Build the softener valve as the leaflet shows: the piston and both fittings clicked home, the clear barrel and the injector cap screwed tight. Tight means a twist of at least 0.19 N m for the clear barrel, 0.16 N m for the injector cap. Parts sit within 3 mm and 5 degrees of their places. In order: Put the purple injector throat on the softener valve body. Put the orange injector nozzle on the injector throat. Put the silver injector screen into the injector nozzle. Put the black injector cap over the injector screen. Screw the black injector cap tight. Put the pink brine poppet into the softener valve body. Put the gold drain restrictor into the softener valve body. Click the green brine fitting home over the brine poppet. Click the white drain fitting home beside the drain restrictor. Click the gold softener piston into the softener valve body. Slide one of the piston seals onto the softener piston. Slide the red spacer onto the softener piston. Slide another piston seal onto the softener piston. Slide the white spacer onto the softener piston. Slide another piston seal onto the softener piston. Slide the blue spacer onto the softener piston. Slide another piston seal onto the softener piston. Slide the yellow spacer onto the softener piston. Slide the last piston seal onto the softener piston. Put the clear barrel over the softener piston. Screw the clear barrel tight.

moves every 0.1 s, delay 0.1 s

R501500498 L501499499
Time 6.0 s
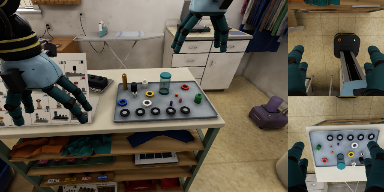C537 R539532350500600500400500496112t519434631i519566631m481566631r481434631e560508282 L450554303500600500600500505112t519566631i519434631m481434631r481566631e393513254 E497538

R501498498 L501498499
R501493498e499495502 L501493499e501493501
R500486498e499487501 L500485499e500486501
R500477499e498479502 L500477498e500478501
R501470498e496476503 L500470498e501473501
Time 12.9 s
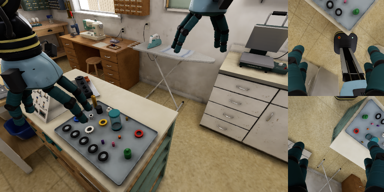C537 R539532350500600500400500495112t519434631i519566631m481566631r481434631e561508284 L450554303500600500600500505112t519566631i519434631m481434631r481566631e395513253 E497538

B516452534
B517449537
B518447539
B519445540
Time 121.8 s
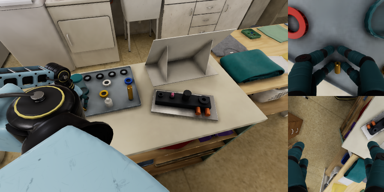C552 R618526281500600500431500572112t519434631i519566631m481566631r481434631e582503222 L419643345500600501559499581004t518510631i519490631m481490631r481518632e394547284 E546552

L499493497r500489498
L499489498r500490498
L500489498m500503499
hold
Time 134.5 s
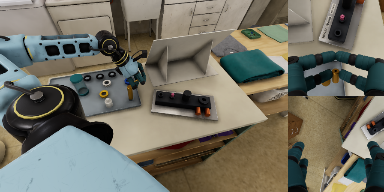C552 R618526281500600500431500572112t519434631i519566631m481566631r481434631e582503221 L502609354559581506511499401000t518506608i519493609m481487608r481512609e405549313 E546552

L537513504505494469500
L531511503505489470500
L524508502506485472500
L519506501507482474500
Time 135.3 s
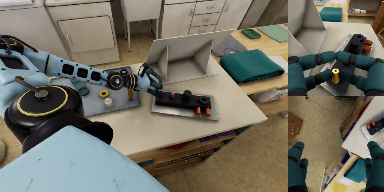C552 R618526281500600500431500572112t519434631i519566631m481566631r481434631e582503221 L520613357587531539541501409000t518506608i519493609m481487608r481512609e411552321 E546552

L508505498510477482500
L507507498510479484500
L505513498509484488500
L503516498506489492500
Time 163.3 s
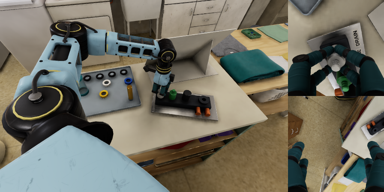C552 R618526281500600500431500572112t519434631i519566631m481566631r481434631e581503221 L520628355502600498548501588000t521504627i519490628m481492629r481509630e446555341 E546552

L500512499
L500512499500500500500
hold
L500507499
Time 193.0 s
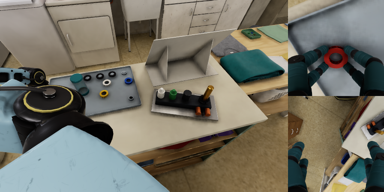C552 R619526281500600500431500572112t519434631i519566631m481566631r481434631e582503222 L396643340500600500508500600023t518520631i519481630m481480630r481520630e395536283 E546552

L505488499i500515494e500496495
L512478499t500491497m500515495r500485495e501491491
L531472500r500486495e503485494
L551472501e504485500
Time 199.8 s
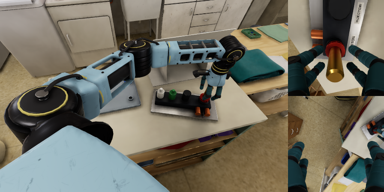C552 R618526281500600500431500572112t519434631i519566631m481566631r481434631e581503221 L570615347504600501508498600044t519530631i519470631m481470631r481529631e492562334 E546552

L462447494500508500500t499501500i500499500m500499500r500502500
L442470493500513501500
L429491493499516501500
L422508494499517502500
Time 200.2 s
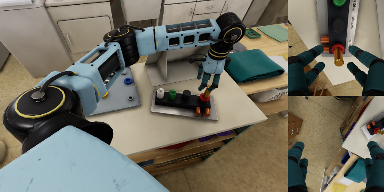C552 R618526281500600500431500572112t519434631i519566631m481566631r481434631e581503221 L555602345505600502520497598045t518531631i519469631m481469631r481531631e477559341 E546552

L420515496499518502500
L420518500499519502500
L420519503499520502500
L421520509499520502500
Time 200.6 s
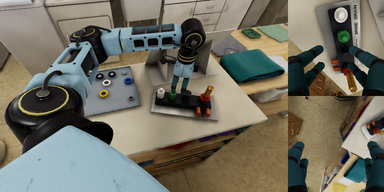C552 R618526281500600500431500572112t519434631i519566631m481566631r481434631e581503221 L530608345504600501540498592045t518531631i519469631m481469631r481531631e451560341 E546552

L422520514499520502500
L424520520500520502500
L426520525500520502500
L429519531500520502500
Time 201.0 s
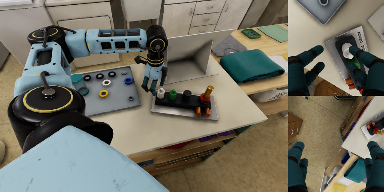C552 R618526281500600500431500572112t519434631i519566631m481566631r481434631e581503221 L505615352503600500560498580045t518531631i519469631m481469631r481531631e428555334 E546552

L431519535500520502500
L434519540501520501500
L437519545501520501500
L440518549501520501500
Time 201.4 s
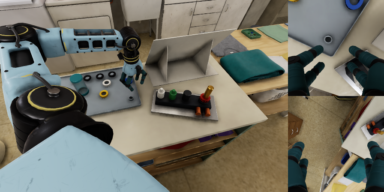C552 R618526281500600500431500572112t519434631i519566631m481566631r481434631e582503221 L483621365502600499576499564046t518531631i519469631m481469631r481531631e417550327 E546552

L443518553501520501500
L447517557502519501500
L450517559502518501500
L455516559502518501500
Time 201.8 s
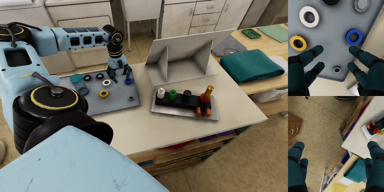C552 R618526281500600500431500572112t519434631i519566631m481566631r481434631e582503221 L465627384501600499589499546046t518531631i519469631m481469631r481531631e417550327 E546552

L459515557502516501500
L468512547502513501500
L477509535502510501500
L487505519
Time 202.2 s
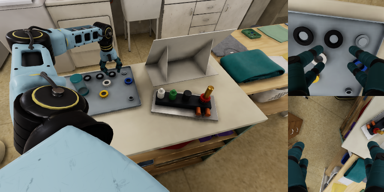C552 R618526281500600500431500572112t519434631i519566631m481566631r481434631e582503221 L452632400501600499595500531046t518531631i519469631m481469631r481531631e425556332 E546552

hold
hold
hold
hold
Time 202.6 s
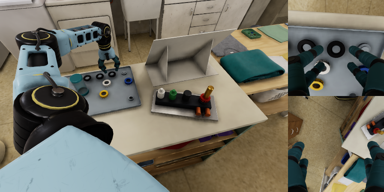C552 R618526281500600500431500572112t519434631i519566631m481566631r481434631e582503221 L451633403500600500596500529046t518531631i519469631m481469631r481531631e426557333 E546552

hold
L501511499
L501522498
L500528498e510508504
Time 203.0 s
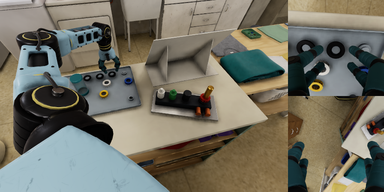C552 R618526281500600500431500572112t519434631i519566631m481566631r481434631e582503221 L451636403500600500596500529046t518531631i519469631m481469631r481531631e427558333 E546552

L500525498t500494500i500506500m500506500r500494500
L500515499t500487500i500512500m500512500r500488500
L500507498i500513500m500512500r500488500
Lt500497499i500504499m500504499r500496499
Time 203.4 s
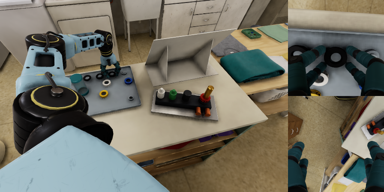C552 R618526281500600500431500572112t519434631i519566631m481566631r481434631e582503221 L451642403500600500596500529028t518522632i519477632m481477631r481523631e429560334 E546552

Lt500494498i500510497m500510497r500491497
Lt500488495i500517493m500517493r500483493
L501497498t500485495i500521492m500521492r500479492
L503486495t500487495
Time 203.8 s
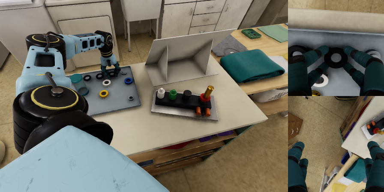C552 R618526281500600500431500572112t519434631i519566631m481566631r481434631e582503221 L451643403500600500596500529025t518520630i519479631m481478630r481522630e429560334 E546552

L507474489
L517468472
L529468454
L539472440
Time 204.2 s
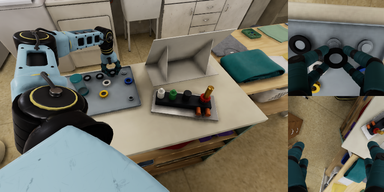C552 R618526280500600500431500572112t519434631i519566631m481566631r481434631e582503221 L456634396500600501596500529024t519520630i519480631m481478630r481521630e422554330 E546552

L546475433
L551478433
L555480435
L559479439
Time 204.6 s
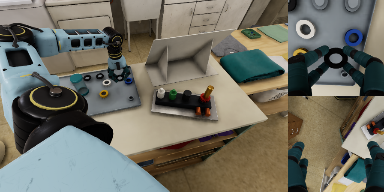C552 R618526281500600500431500572112t519434631i519566631m481566631r481434631e582503221 L472627375500600502596500529024t519519630i519480631m481478630r481521630e416550326 E546552

L562479443
L566478448
L569478452
L573478458e547518529
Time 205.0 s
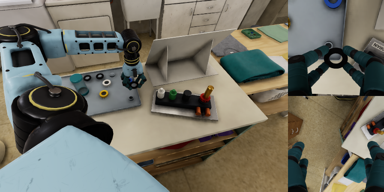C552 R618526281500600500431500572112t519434631i519566631m481566631r481434631e582503221 L493620358500600501596500529024t519519630i519480631m481478630r481521630e422553330 E546552

L575478464e556518529
L577478470
L579478475
L581478481
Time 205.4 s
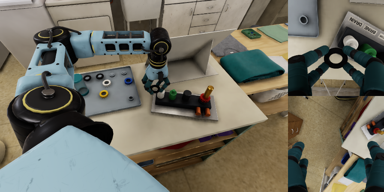C552 R618526281500600500431500572112t519434631i519566631m481566631r481434631e581503221 L518613347500600500596500529024t519519630i519480631m481478630r481521630e442559340 E546552

L582478487
L582479492
L582479496
L580480501
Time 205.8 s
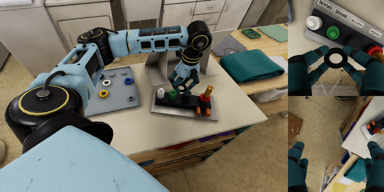C552 R618526281500600500431500572112t519434631i519566631m481566631r481434631e581503221 L545606345499600500596501529023t519519630i519480630m481478630r481521630e470561342 E546552

L576481504
L563485505
L547489504
L527493502
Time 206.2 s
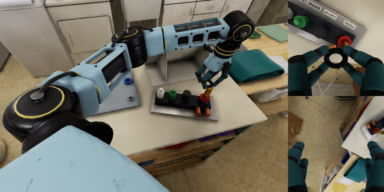C552 R618526281500600500431500572112t519434631i519566631m481566631r481434631e581502221 L567601346499600499596501529023t519519630i519480630m481478630r481521630e492557335 E546552

hold
hold
hold
hold
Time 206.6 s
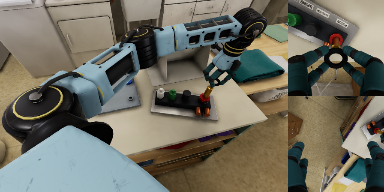C552 R618526281500600500431500572112t519434631i519566631m481566631r481434631e581502221 L571600346500600500596500529023t519519630i519480630m481478630r481521630e496556334 E546552

Lt499489497i501519493m501520493r501480493
hold
hold
L498500500i501519492m501521492r501480492
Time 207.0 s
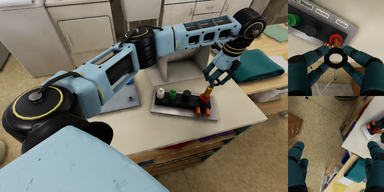C552 R618526281500600500431500572112t519434631i519566631m481566631r481434631e581503221 L571600347500600500596500529024t518520630i519480631m481478630r481521630e495556334 E546552

hold
hold
Lt500489496i501518493m501521492r501480493
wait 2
L499509499499500500500
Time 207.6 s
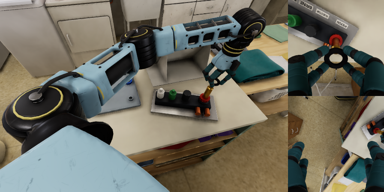C552 R618526281500600500431500572112t519434631i519566631m481566631r481434631e581502221 L571600347500600500596500529023t519520630i519480630m481479630r481522630e495556334 E546552

L498519500
L498523500
L499521500499500499500
L499516499
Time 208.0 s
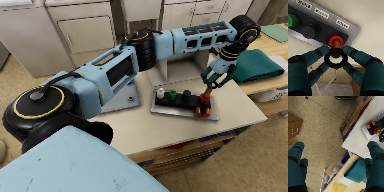C552 R618526281500600500431500572112t519434631i519566631m481566631r481434631e581503221 L570607347500600499596500529023t519520630i519480630m481479630r481522630e495559334 E546552

L499513499i501518493m501521492r501480492
L499515499i501518493m501521492r501480492
L499521499i501518493m501521492r501480492
L499529499i501518493m501521492r501480493
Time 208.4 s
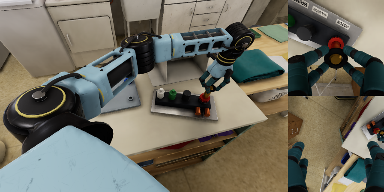C552 R618526281500600500431500572112t519434631i519566631m481566631r481434631e581502221 L570612347501600499596500529023t519520630i519480630m481479630r481522630e495561333 E546552

L499534499i501518493m501521492r501480493
L499533499i501518493m501521492r501480493
L499528499i501518493m501521492r501480492
L499518499i501518493m501521492r501480492
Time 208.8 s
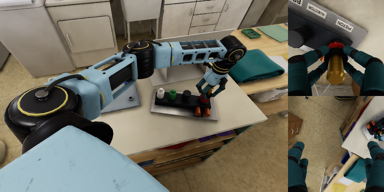C552 R618526281500600500431500572112t519434631i519566631m481566631r481434631e581502221 L570623347500600498596500529023t519520630i519480630m481479630r481522630e495565332 E546552

Li501518493m501521492r501479492
Li502518493m502521492r502480492
Li502518493m502521492r502480492
Li502518493m502521492r502480492
Li502518493m502521492r502480492
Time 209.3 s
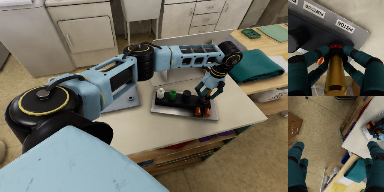C552 R618526281500600500431500572112t519434631i519566631m481566631r481434631e581502221 L570626347501600499596500529025t519520630i519479630m481478631r481522630e495566332 E546552

Lt500495499i501509497m501511497r501489497
Lt500501500i500501500m500501500r500501500
Lt500502500i500498500m500498500r500502500
Lt500504500i500496500m500496500r500504500
Lt500507500i500493500m500493500r500507500
Lt500508500i500492500m500492500r500508500
Lt500505500i500494500m500495500r500504500
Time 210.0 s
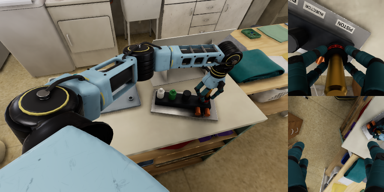C552 R618526281500600500431500572112t519434631i519566631m481566631r481434631e581503221 L570626347501600499596500529036t519526631i519474631m481473631r481527631e495566332 E546552

Li500497500m500498500
L499492499
L499479499
L498459498
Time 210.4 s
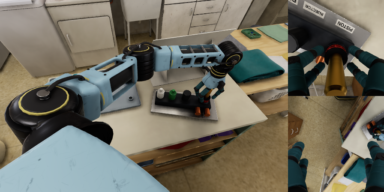C552 R618526281500600500431500572112t519434631i519566631m481566631r481434631e581502221 L570625347501600499596500529043t519530631i519470631m481470631r481530631e495566332 E546552

L497440498
L483437494t500502500i500499500m500499500r500501500
L461449489
L439471484
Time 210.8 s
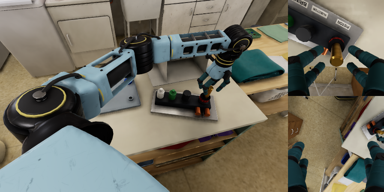C552 R618526281500600500431500572112t519434631i519566631m481566631r481434631e581502221 L568607346501600499596499529044t519530631i519470631m481470631r481530631e489559336 E546552

L424493482
L418508482
L416516485
L415520489
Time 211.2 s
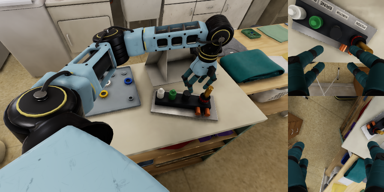C552 R618526281500600500431500572112t519434631i519566631m481566631r481434631e581503221 L545604341502600500596498529046t519531631i519470631m481469631r481531631e464561342 E546552

L416521494499500502500
L416521500
L416521506
L417521513
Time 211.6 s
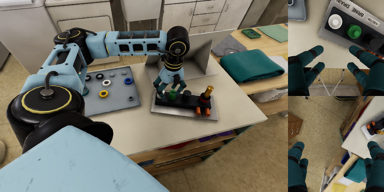C552 R618526281500600500431500572112t519434631i519566631m481566631r481434631e581503221 L518611340502600500596498529046t519531631i519470631m481469631r481531631e437558338 E546552

L418522519
L421521526
L424521532
L427520538e466479469
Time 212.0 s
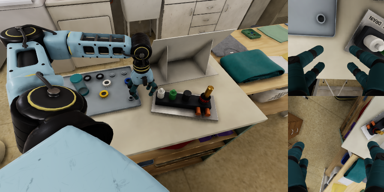C552 R618526281500600500431500572112t519434631i519566631m481566631r481434631e582503221 L491619347501600499596499529046t519531631i519470631m481469631r481531631e416549326 E546552

L430520543501500501500
L433519548
L436519552
L439518554
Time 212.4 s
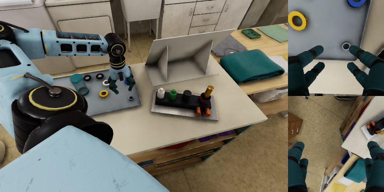C552 R618526281500600500431500572112t519434631i519566631m481566631r481434631e582503221 L468625362501600499596499529046t519531631i519470631m481469631r481531631e410545319 E546552

L444517556
L452515551
L463512541
L475508527502500501500
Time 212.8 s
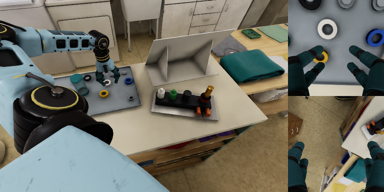C552 R618526281500600500431500572112t519434631i519566631m481566631r481434631e582503221 L450631380501600498596500529046t519531631i519470631m481469631r481531631e412547322 E546552

hold
L496501504
hold
L500499499
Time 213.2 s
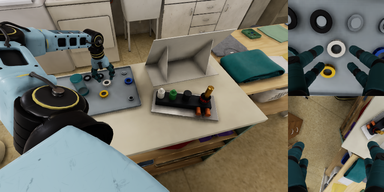C552 R618526281500600500431500572112t519434631i519566631m481566631r481434631e582503221 L445633386500600500596500529046t519531631i519470631m481469631r481531631e413548323 E546552

hold
L500501499
L501511499
L501522498
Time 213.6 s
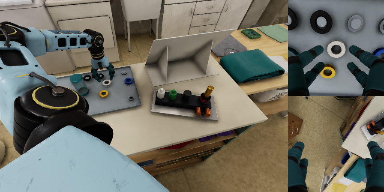C552 R618526281500600500431500572112t519434631i519566631m481566631r481434631e582503221 L445633386500600500596500529046t519531631i519470631m481469631r481531631e413548323 E546552

L501527498
L501525498t500495500i500505500m500505500r500495500
L500517499t500489500i500511500m500511500r500489500
Lt500489500i500511500m500511500r500489500
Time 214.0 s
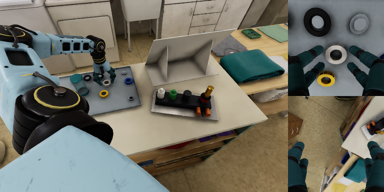C552 R618526281500600500431500572112t519434631i519566631m481566631r481434631e582503221 L446642386500600500596500529042t519529631i519471631m481471631r481529631e416550325 E546552

Lt500497500i500501500m500502500r500498500
L500499498t500497500i500506499m500506499r500494499
Lt500494498i500512496m500512496r500488496
L501497498t500489496i500518494m500518494r500482494
